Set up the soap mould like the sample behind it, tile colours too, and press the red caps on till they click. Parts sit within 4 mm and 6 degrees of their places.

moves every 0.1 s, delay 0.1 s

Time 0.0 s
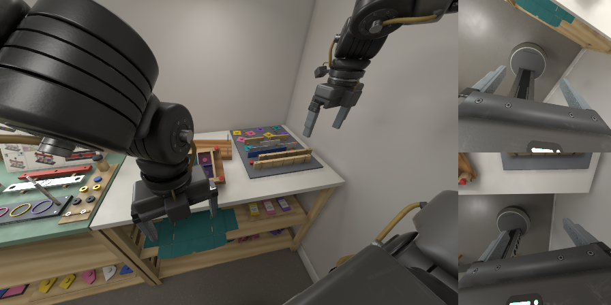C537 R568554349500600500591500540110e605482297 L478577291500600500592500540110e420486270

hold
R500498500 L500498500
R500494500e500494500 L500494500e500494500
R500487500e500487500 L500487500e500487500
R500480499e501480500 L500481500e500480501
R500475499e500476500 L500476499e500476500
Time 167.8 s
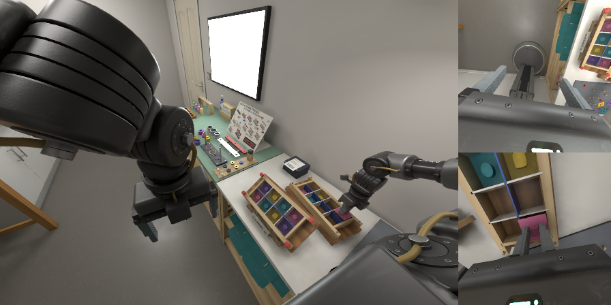C537 R632661349500600500594500533020e643556300 L478578291500600500592500540110e420487270

R500505500
R500505500
R500506500
R500500500
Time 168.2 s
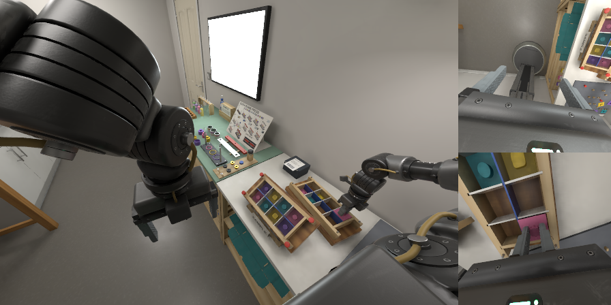C537 R632662349499600500595501533020e643556301 L478578291500600500592500540110e421487271

hold
hold
hold
hold
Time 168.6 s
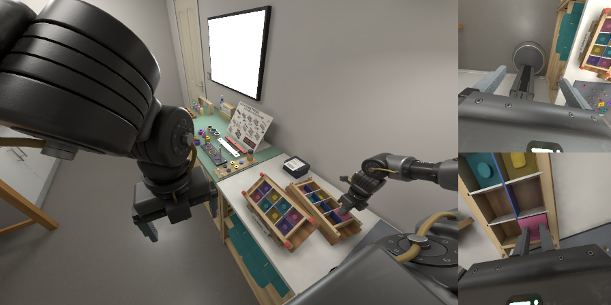C537 R632662349499600500595501533020e643556301 L478578291500600500592500540110e420487270

hold
hold
R500498500501500498500
R500496500502500495500
R501495500502499493500
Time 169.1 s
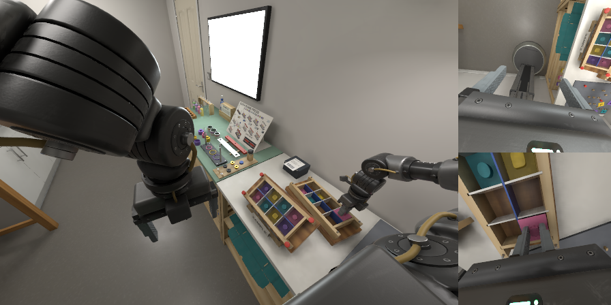C537 R632661349503600501594496533020e643556300 L478578291500600500592500540110e420487270

R501496500502499493500
R500498500502500493500
R500499500503500494500
R500501500502500496500
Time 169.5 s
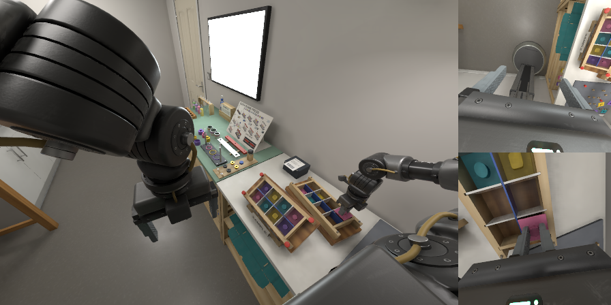C537 R632661349511599504594488533020e643556301 L478578291500600500592500540110e420487270

R501502500
R500504500
R500504500
hold
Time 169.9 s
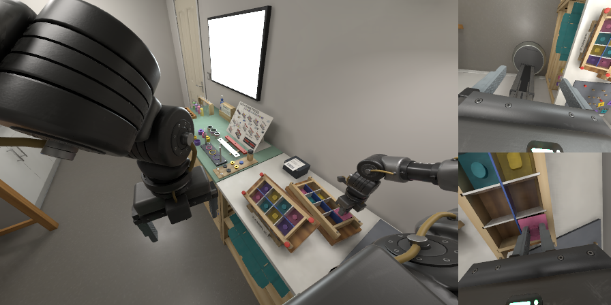C537 R632662349513599505594487533020e643556301 L478578291500600500592500540110e420487270

R499501499
R498500499
R497500498
R498500499499500501500
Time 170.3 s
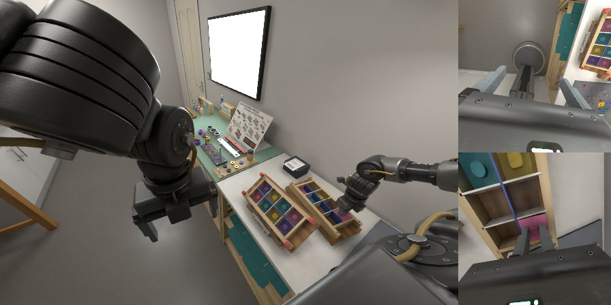C537 R632662349513599505594486533020e643557301 L478578291500600500592500540110e420487270

R499501500498500504500
R500502500498500507500
R501503500498500508500
R501502500498500507500
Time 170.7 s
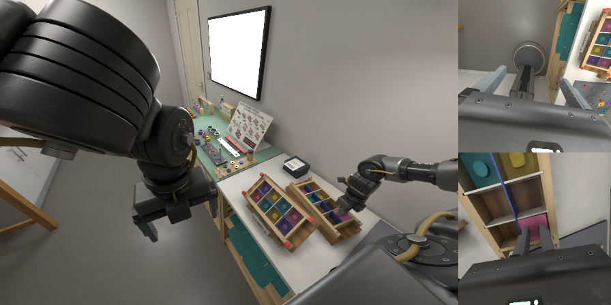C537 R632663349504600502594495533020e643556301 L478578291500600500592500540110e420487270

R501502500498500506500
R500503500498500504500
R500504500
R500505500
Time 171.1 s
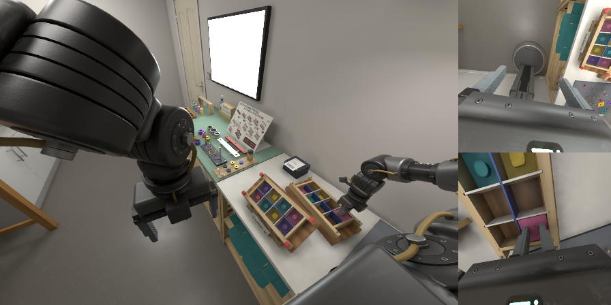C537 R632664349500600500594500533020e642557302 L478578291500600500592500540110e420487270

R499506500
R499506499
R500506499
R500505500
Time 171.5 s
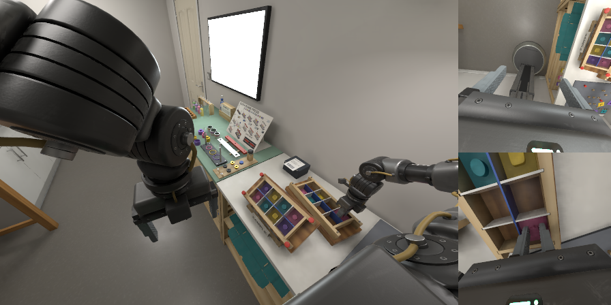C537 R632667349500600500594500533020e642558302 L478578291500600500592500540110e420487270

R500505500
R500506500
R500506500
R500506500
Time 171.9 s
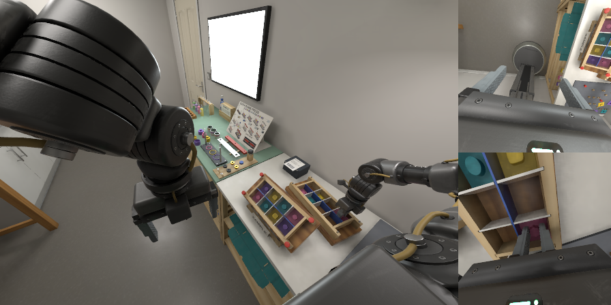C537 R632669349500600500594500533020e642560303 L478578291500600500592500540110e420487270

R499505500
R499506499
R499505500
R500506500
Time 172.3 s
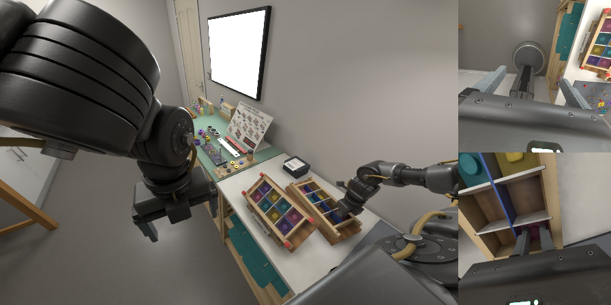C537 R632671349500600500594500533020e641561304 L478578291500600500592500540110e420487270

R500505500
R500504499
R500500500
hold
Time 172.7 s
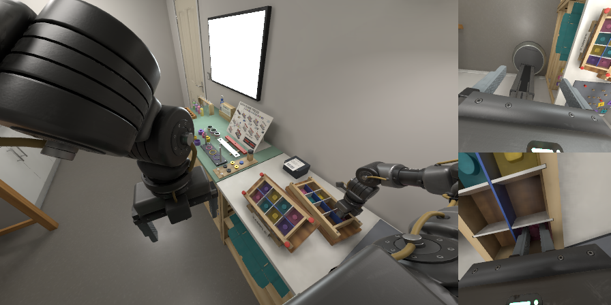C537 R632672349500600500594500533020e641562304 L478578291500600500592500540110e421487270

hold
hold
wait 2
R500500499500500500510
R500500499500500500503
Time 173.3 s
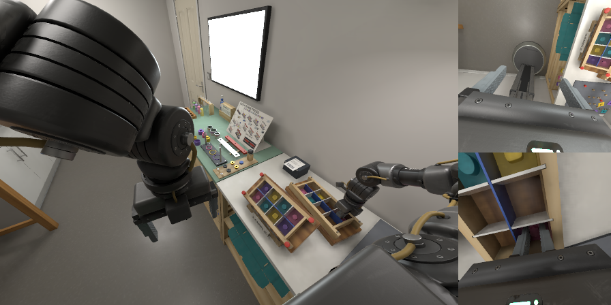C537 R632672349500600500594500533020e641561304 L478578291500600500592500540110e420487270

R500498499
R500491500
R500482500
R500473500
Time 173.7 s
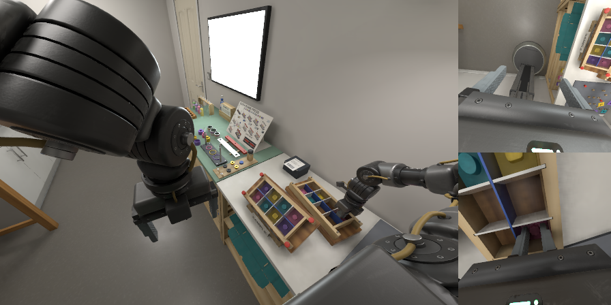C537 R632668349500600500594500533023e642560303 L478578291500600500592500540110e420487270

R502468497500499500500
R512469487500496500500
R519474479500493500500
R516485482
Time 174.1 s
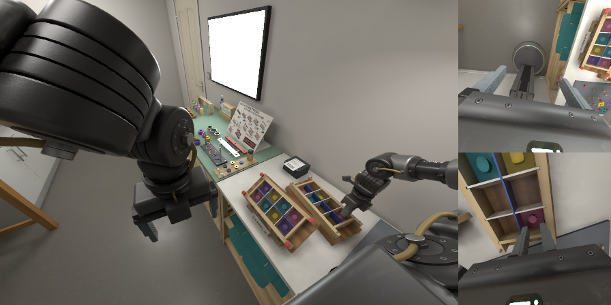C537 R636658345500600500593500537023e645551297 L478578291500600500592500540110e421487270

R508494491e501486495
Re497491505
hold
Re497491505
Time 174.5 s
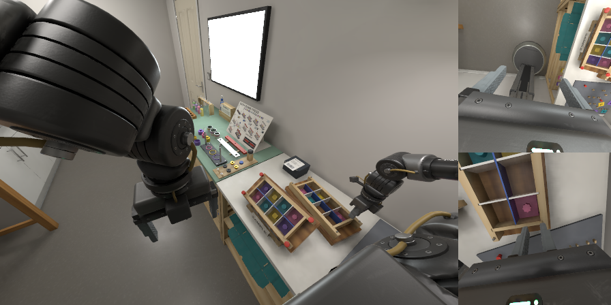C537 R638657343500600500592500539023e645547296 L478578291500600500592500540110e420487270

hold
Re496491507
Re495489508
Re494489510
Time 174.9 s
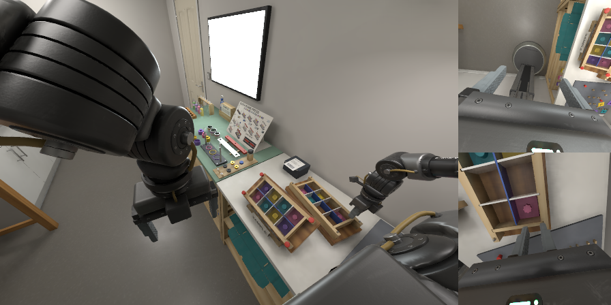C537 R637657343500600500592500539023e643544299 L478578291500600500592500540110e420487271

Re494489509
Re494490509
Re493489510
Re492488511
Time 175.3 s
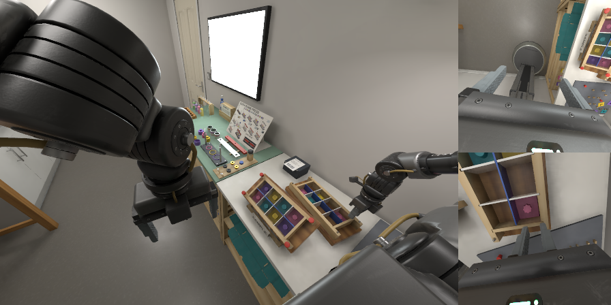C537 R637657343500600500592500539023e641540302 L478578291500600500592500540110e420487270

Re491488512
Re489487514
Re488487515
R503499496500499500515e489486512
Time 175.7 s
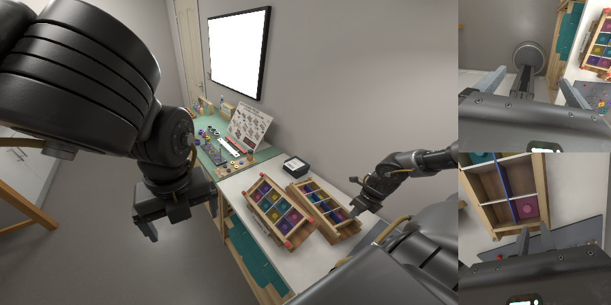C537 R637657343500600500592500539023e637535307 L478578291500600500592500540110e420487270

R516498482500495500500e493484504
R530497467500491500500e497483496
R540497458500489500500e500484492
R541499456500488500500
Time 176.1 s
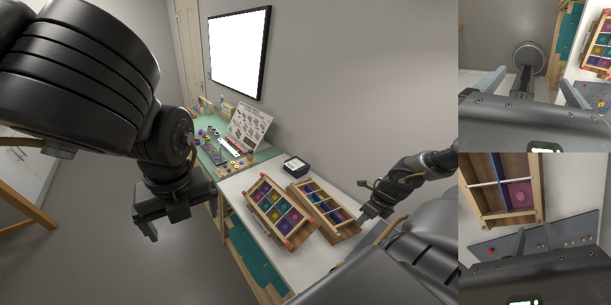C537 R647656333500600500588500548038e635529307 L478578291500600500592500540110e420487270

R541501455500488500500
R540503456500488500500
R540505457500489500500
R540507457500489500500
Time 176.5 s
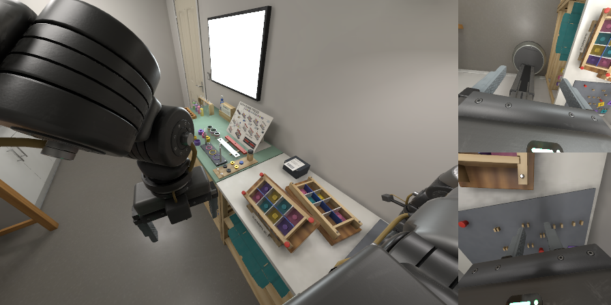C537 R662657316500600500579500561038e637529304 L478578291500600500592500540110e420487270

R540509456500489500500
R539510457500488500500
R539511457500488500500e510530494
R539512458500488500500e510535493
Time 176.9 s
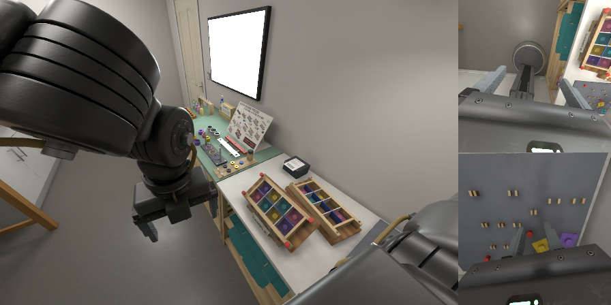C537 R679661298500600500568501574038e641537301 L478578291500600500592500540110e420487270

R539515458500489499500
R536518462501490499500
R528520469501491500500
R519519478500493500500
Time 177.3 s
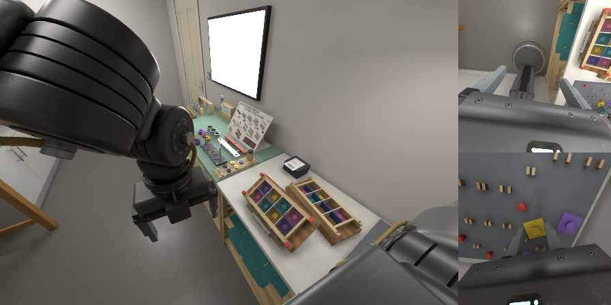C537 R692668284499600500557500582038e645554296 L478577291500600500592500540110e420487270

R509516489500496500500
R503512497
hold
hold
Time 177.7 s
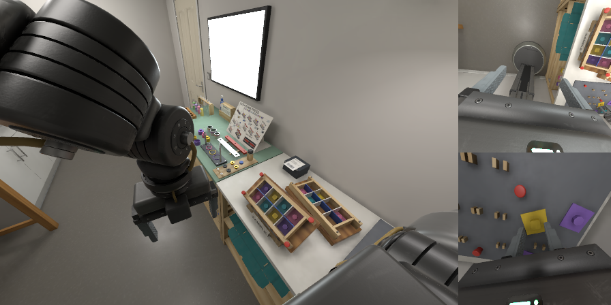C537 R693672282500600500555500583038e646561293 L478578291500600500592500540110e420487270

hold
hold
R500506501
R499511502
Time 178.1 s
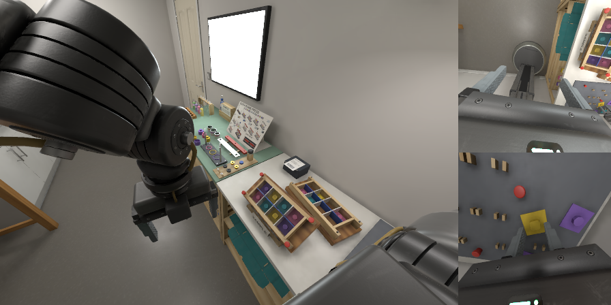C537 R693672283500600500555500583038e646561293 L478578291500600500592500540110e420487270

R499515501
R500513501
R500509500
hold
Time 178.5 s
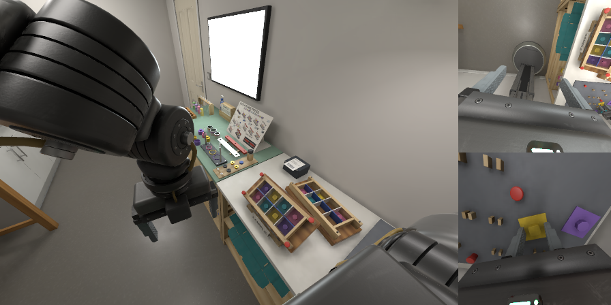C537 R693677283500600500555500583038e646566292 L478578291500600500592500540110e420487270

R500500500500500500462
hold
hold
hold
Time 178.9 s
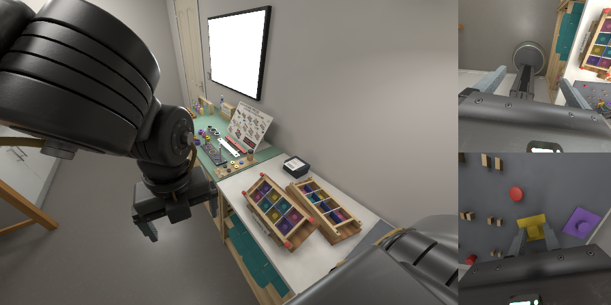C537 R693677283500600500555500583021e646566292 L478578291500600500592500540110e420487270

hold
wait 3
R500493500
R498484502
R492475513500503499500
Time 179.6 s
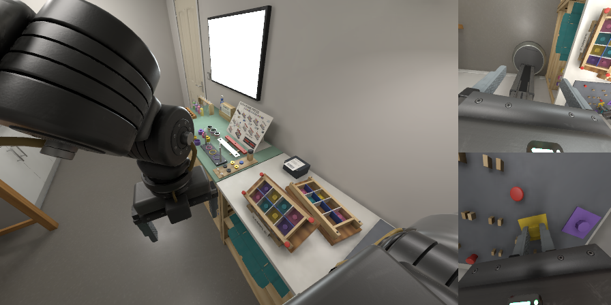C537 R693675283500600500555500583021e646563292 L478578291500600500592500540110e420487270

R483473525500506500500
R474479539500508500500
R469489547500508501500
R466499551500509501500
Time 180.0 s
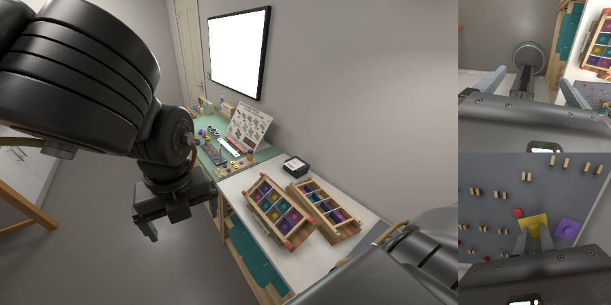C537 R685667296500600500563500578021e644548298 L478578291500600500592500540110e421487270

R465502551499509500500
R462502548499509500500
R458500544500509500500
R452496537500509500500
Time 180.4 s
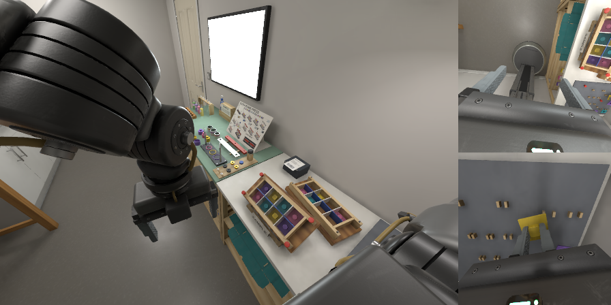C537 R670668315500600500572500570021e642542300 L478578291500600500592500540110e420487270

R447492527500510500500
R444486514500509500500
R442483503500509500500
R442481500500509500500
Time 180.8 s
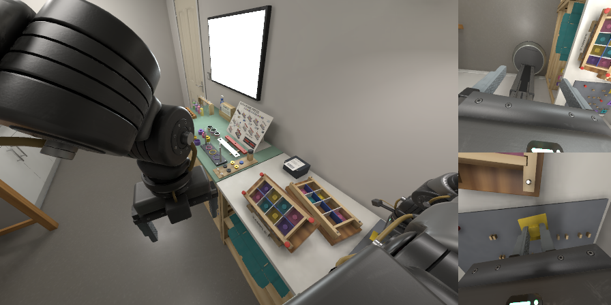C537 R650664322500600500580500561021e640535301 L478578291500600500592500540110e420487270

R442482505500510501500
R446485518500509501500e496494505
R451489532500509501500e497506509
R460494544499509500500e501520509
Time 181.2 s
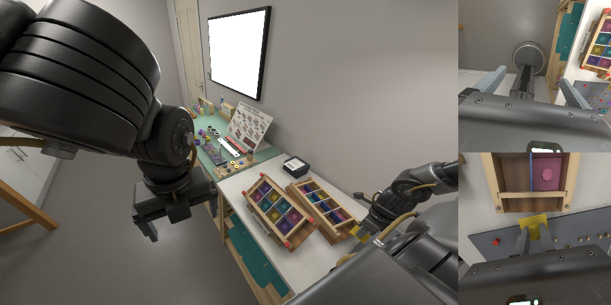C537 R627658330500600500587500549021e639532303 L478578291500600500591500540110e421487271

R467498551499509500500
R472500553500509500500
R476500551501509500500
R480500544501508500500e503588497
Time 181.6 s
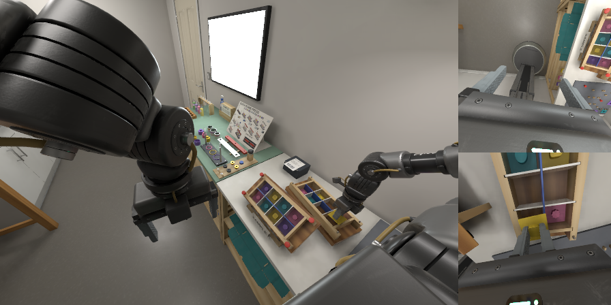C537 R618657347500600500592500540021e641550305 L478578291500600500592500540110e420487270

R483501536500506500500e493580504
R487504523500503500500e489550509
R493506512500501499500e491522509
R498507502e497507503
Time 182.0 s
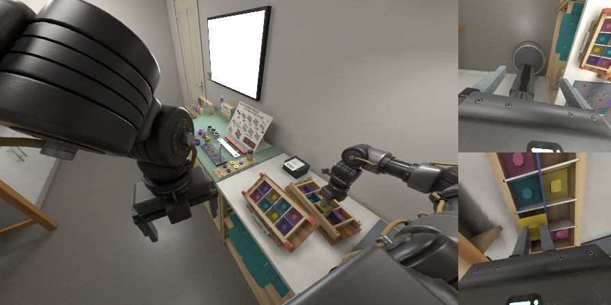C537 R613659357499600500594501534021e638572306 L478578291500600500592500540110e420487270

Re499500502
hold
hold
hold
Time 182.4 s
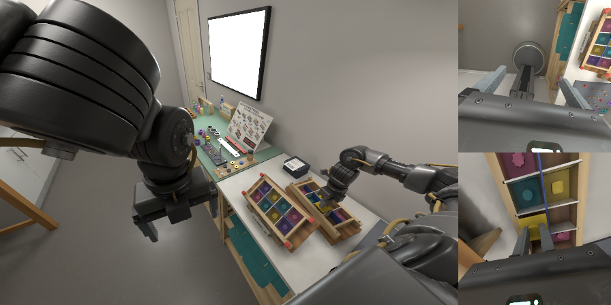C537 R613660357500600500594500534021e638572307 L478578291500600500592500540110e420487270

hold
R500502501
R499503501
R499505501e498502503
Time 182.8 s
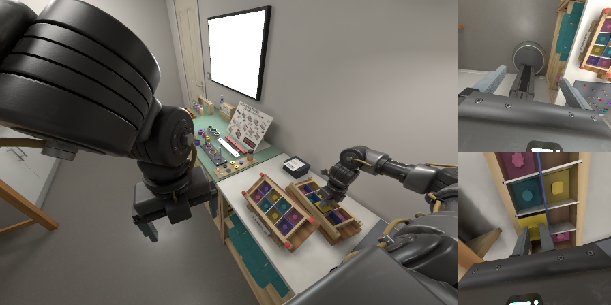C537 R613661358500600500594500534021e638572307 L478578291500600500592500540110e420487270

R500505501e499500502
R500505500e499500502
R500505500
R499505500
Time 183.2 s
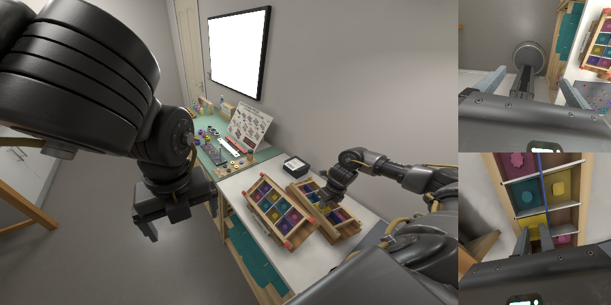C537 R613662358500600500594500534021e638573307 L478578291500600500592500540110e420487270

R500506500
R500506499
R500506499
R500506500
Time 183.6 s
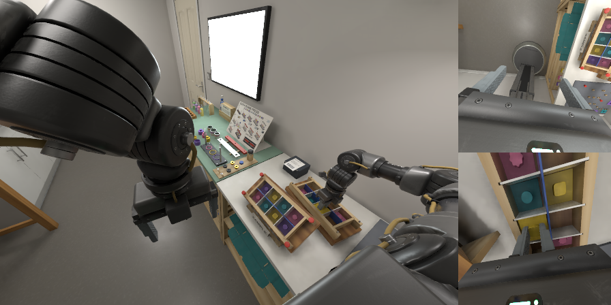C537 R613665358500600500594500534021e637574307 L478578291500600500592500540110e420487270

R500506500
R499506500
R499506500
R500505500
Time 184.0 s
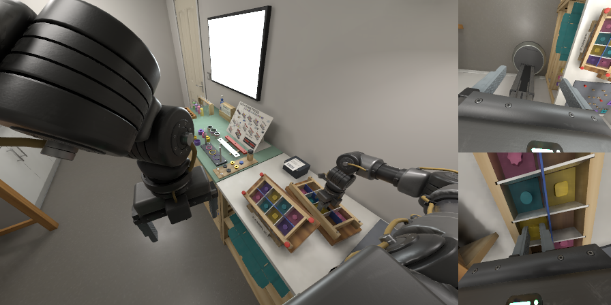C537 R613667358500600500594500534021e637576307 L478578291500600500592500540110e420487270

R500505500
R500505500
R500506499
R500506499
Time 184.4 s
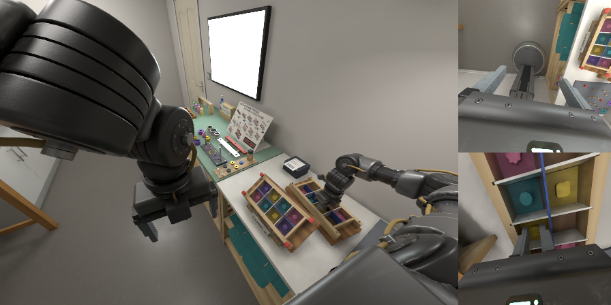C537 R613670358500600500594500534021e636577307 L478578291500600500592500540110e420487270

R500506499
R499506500
R500506500
R500506500
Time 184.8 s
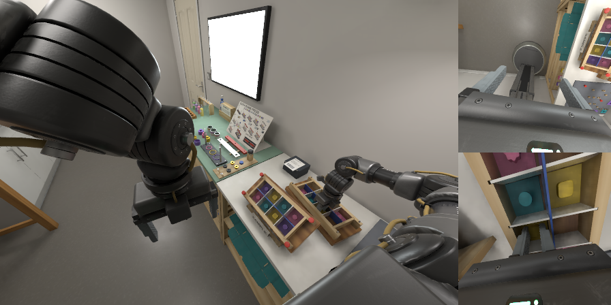C537 R613672358500600500594500534021e636579307 L478578291500600500592500540110e420487270

R500505500
hold
R500500500
hold
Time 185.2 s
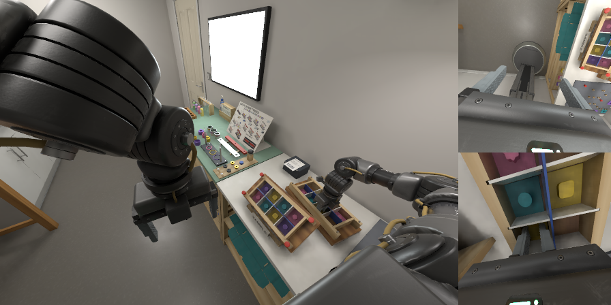C537 R613672358500600500594500534021e636579308 L478578291500600500592500540110e421487271

hold
hold
hold
hold
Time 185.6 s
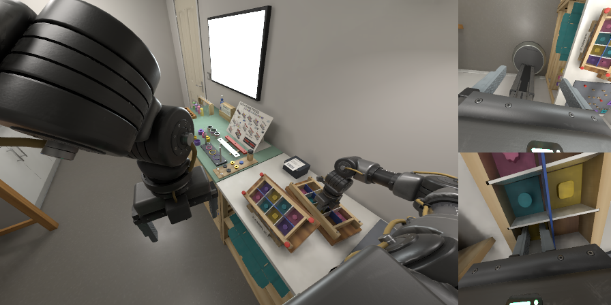C537 R613672358500600500594500534021e636579307 L478578291500600500592500540110e420487270

R500500500500500500510
R500500500500500500503
R500495500
R499487499
R500475500
